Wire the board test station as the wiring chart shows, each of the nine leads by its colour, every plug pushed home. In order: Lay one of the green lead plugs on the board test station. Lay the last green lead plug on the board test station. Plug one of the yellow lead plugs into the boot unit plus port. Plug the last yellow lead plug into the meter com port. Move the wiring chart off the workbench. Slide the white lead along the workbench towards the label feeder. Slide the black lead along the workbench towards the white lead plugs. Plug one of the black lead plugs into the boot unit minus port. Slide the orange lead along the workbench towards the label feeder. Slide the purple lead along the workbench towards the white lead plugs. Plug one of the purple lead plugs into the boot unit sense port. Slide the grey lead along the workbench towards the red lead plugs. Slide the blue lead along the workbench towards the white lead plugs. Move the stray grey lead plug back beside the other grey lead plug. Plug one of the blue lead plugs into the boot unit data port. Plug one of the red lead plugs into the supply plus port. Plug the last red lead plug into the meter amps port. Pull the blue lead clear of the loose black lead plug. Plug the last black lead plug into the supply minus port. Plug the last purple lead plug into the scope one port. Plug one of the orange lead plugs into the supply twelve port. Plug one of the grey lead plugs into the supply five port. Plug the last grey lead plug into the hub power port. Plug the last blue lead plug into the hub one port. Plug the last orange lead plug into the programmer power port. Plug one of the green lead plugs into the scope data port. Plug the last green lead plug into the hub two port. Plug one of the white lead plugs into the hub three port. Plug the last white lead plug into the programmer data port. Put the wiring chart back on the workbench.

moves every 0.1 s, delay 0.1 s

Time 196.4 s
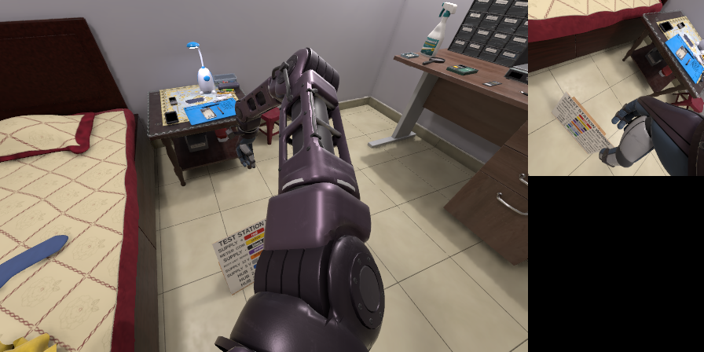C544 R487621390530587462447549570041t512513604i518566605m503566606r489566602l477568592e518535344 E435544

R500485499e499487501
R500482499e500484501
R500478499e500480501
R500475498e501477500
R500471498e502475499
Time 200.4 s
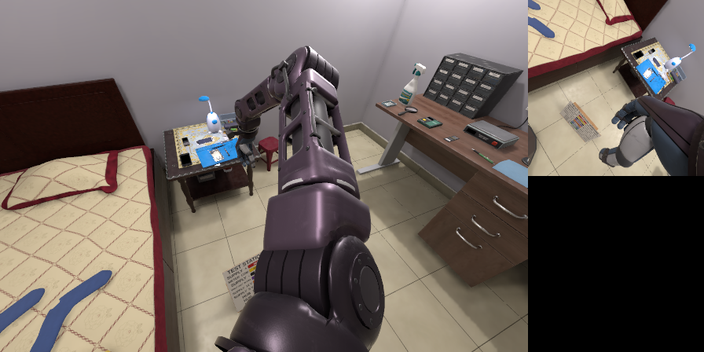C544 R487621390530587462447549570041t512513604i518566605m503566606r489566602l477568592e518535344 E435544

R500498499
hold
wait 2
R501500497499501500500
R504506493498502500500
R509513487496503500500e513511501
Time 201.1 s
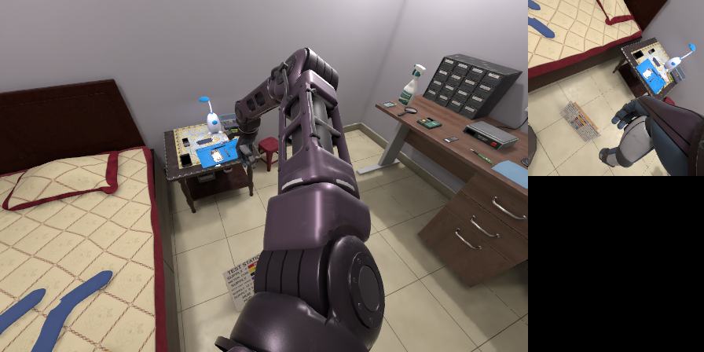C544 R487621389530587461447549570041t512513604i518566605m503566606r489566602l477568592e518535344 E435544

R512521480494505500500e521518501
R515527474492507501500e526524501
R516532468491509501500e530528499
R515536461490510502500e536535496
R512538457490511502500e538539492
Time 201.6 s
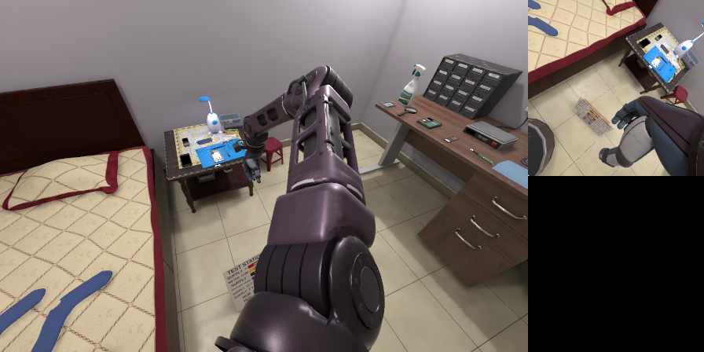C544 R493632379525583449454556569041t512513604i518566605m503566606r489566602l477568592e527543344 E435544

R508538454491512503500e539545489
R503536453492514504500e540550482
R498532454494515505500e539552476
R493529457497517506500e536555470
R487523461499519508500e531555465
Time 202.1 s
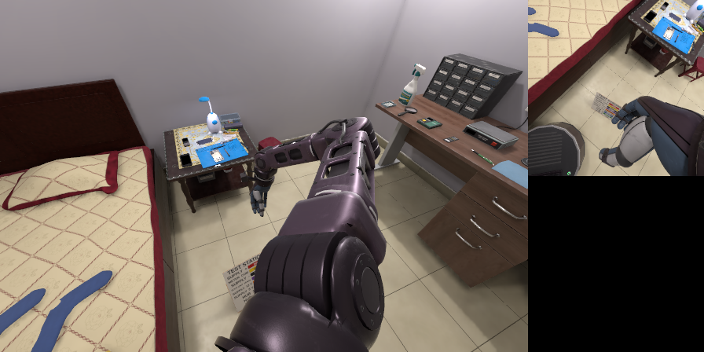C544 R495651355505575434466564569041t512513604i518566605m503566606r489566602l477568592e549570334 E435544

R485518467501521508500e527554460
R483513473503523508500e522552456
R483508480504524509500e516550454
R485503486505525509500e510545453
R488500491505526508500e506540454
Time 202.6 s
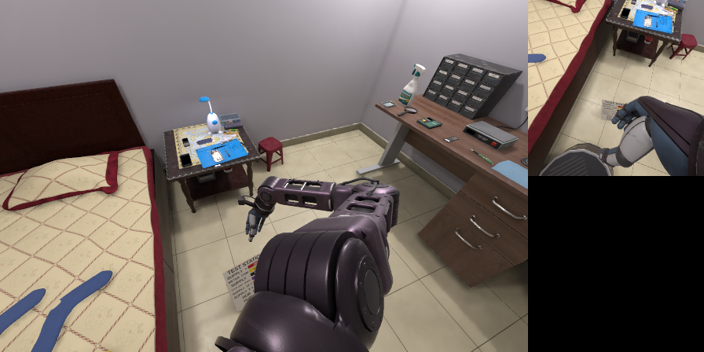C544 R486659343470575441486558581041t512513604i518566605m503566606r489566602l477568592e559595314 E435544

R491497495505526507500e502534456
R494495498504524507500e499528460
R497494500504522506500e498523465
R500495500503518505500e497518471
R500496501503514503500
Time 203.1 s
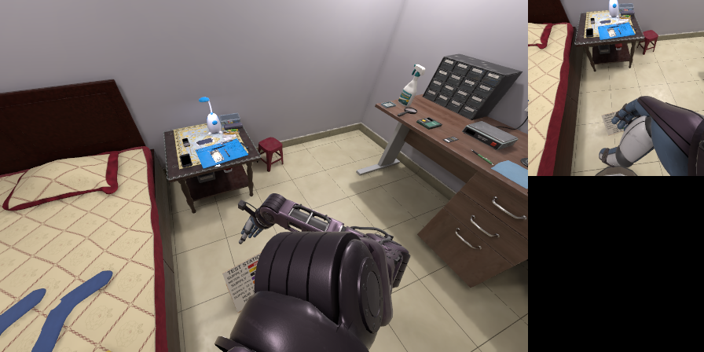C544 R483657342442574465514551585041t512513604i518566605m503566606r489566602l477568592e559609295 E435544

R500497500502509502500
R499499500501505501500
hold
hold
hold
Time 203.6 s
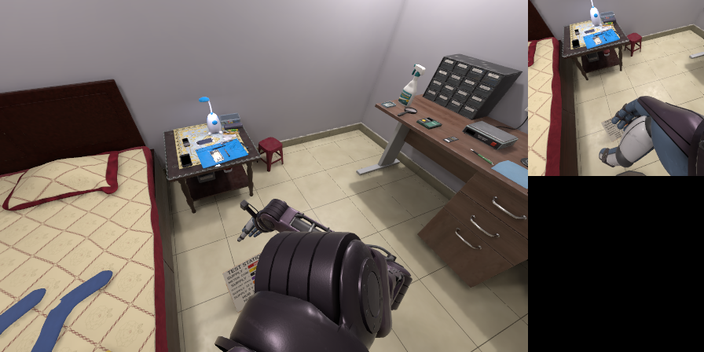C544 R483656343436572474523550584041t512513604i518566605m503566606r489566602l477568592e558611291 E435544

R500499499
hold
B500500502
B500500508
B501500516
B501500524
B502500531
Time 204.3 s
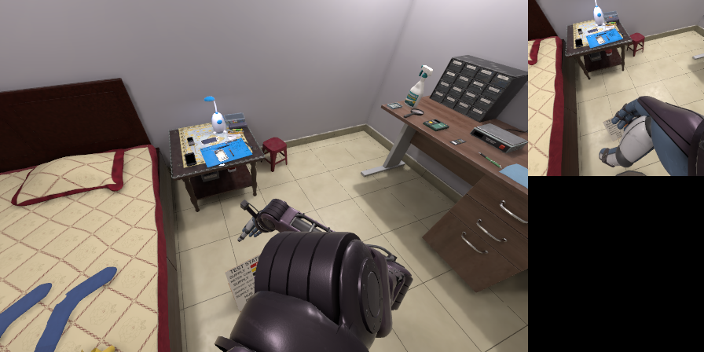C544 R483656343436572474522550584041t512513604i518566605m503566606r489566602l477568592e559611291 E435544

B502500538
B502500546
B502501553
B503501559
R498500499 B503500564
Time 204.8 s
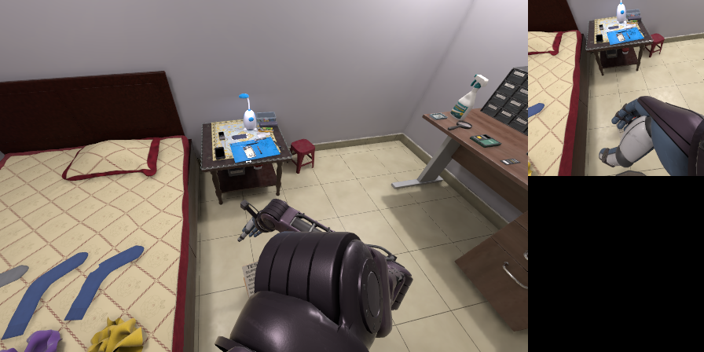C544 R483656343436572474522550584041t512513604i518566605m503566606r489566602l477568592e558611291 E435544

B503500569
B504500574
B504501577
B504501581
B504501583
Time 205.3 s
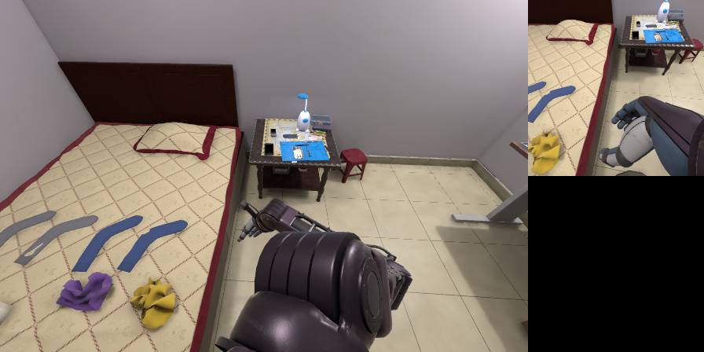C544 R483656343436572474522550584041t512513604i518566605m503566606r489566602l477568592e561611289 E435544

B504500584
B504500586
B504500585
B504501585
B504501583
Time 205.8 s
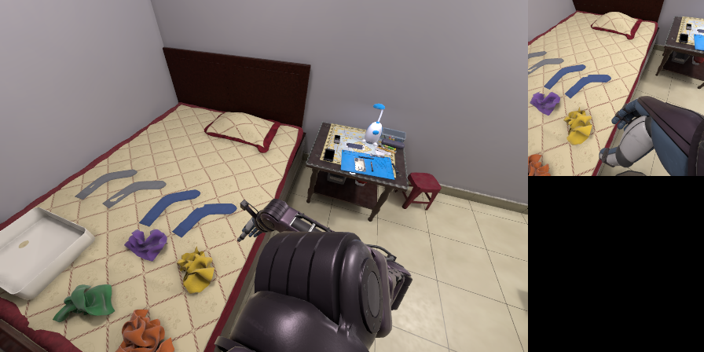C544 R483656343436572474522550584041t512513604i518566605m503566606r489566602l477568592e561611289 E435544

B504501580
B504500578
B503500575
B503500571
B503501565
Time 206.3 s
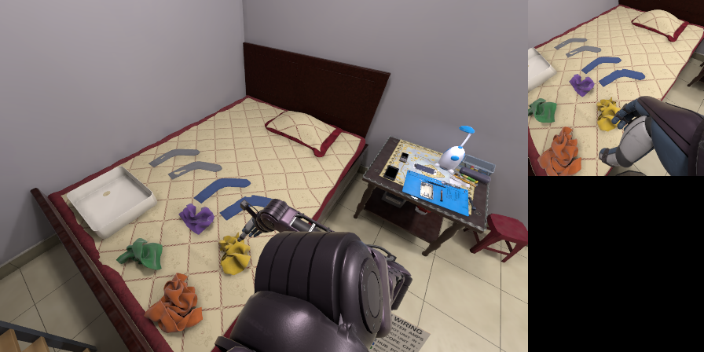C544 R483656343436573474522550584041t512513604i518566605m503566606r489566602l477568592e560611290 E435544

B503501560
B503501555
B503500548
B502500540
B501500533
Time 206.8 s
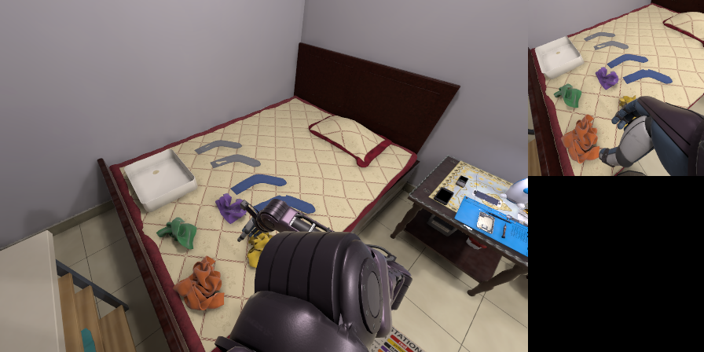C544 R483656343436573474522550584041t512513604i518566605m503566606r489566602l477568592e560611290 E435544

B501500526
B501500519
B501500510
B500500505
B500500506
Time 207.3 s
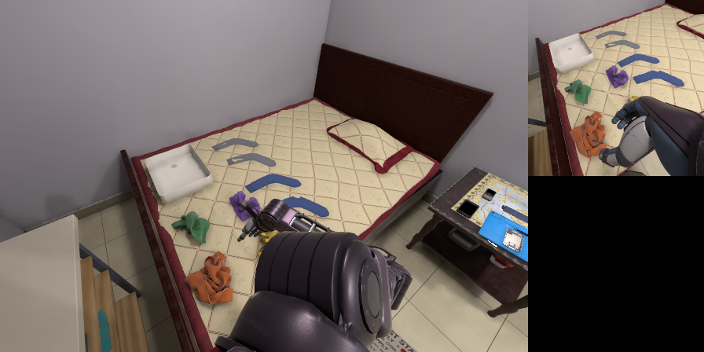C544 R483656343436573474522550584041t512513604i518566605m503566606r489566602l477568592e559611291 E435544

B500499513
B500499522
B500499530
B501498537
B501498545
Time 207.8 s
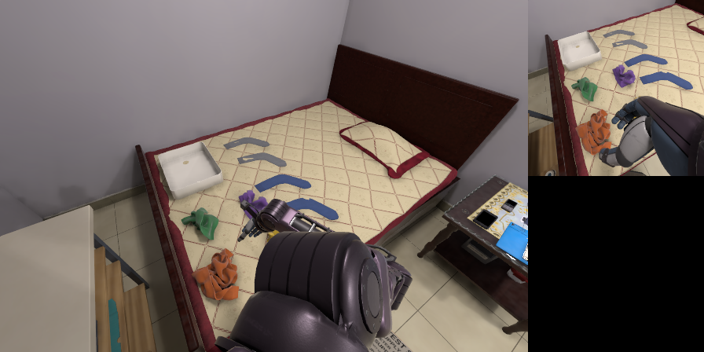C544 R483656343436572474522550584041t512513604i518566605m503566606r489566602l477568592e558611291 E435544

B501498552
B501497558
B501497563
B501497568
B501497574
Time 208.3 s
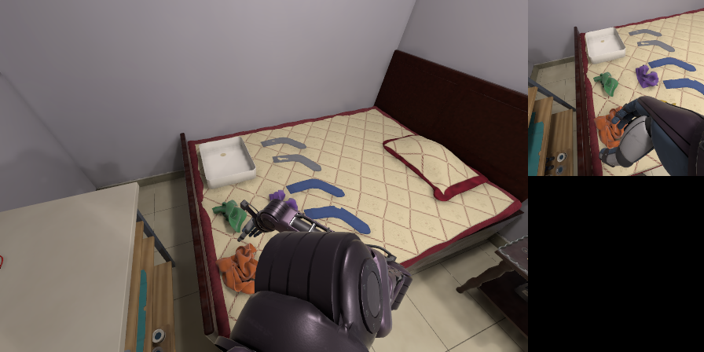C544 R483656343436572474522550584041t512513604i518566605m503566606r489566602l477568592e560611290 E435544

B501496577
B501496580
B502496584
B502496586
B501496585
